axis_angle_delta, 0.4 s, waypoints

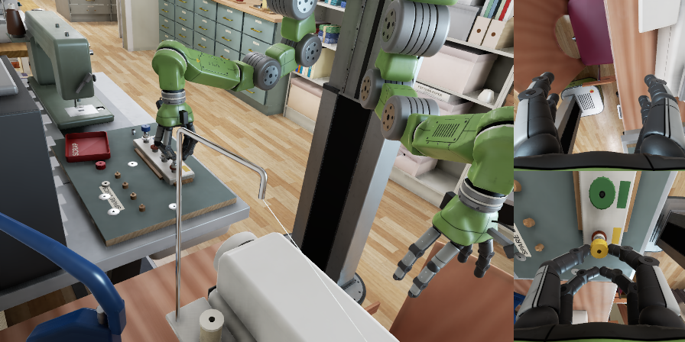R 468 -144 101, -1 14 -99, -100 -5 0, 20, tips 19 -18 147, 18 18 146, -18 7 142, -18 -7 142. L 333 527 181, 0 0 -100, 96 -28 0, 126, tips 18 74 147, 18 -74 147, -18 -74 147, -18 74 147. Base. Camera 904 659 625, -58 -63 -52, -78 61 12

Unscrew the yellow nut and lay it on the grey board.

right position: -1.4 -0.8 0.0; rotation: 0.00 0.00 1.00 54.6; gripper: 0.6; thumb: 0.0 0.3 -0.1; index: 0.0 -0.5 -0.1; middle: 0.0 0.6 0.3; ring: 0.0 -0.7 0.3
left position: 0.0 0.0 0.0
base: 0.0 0.0 0.0
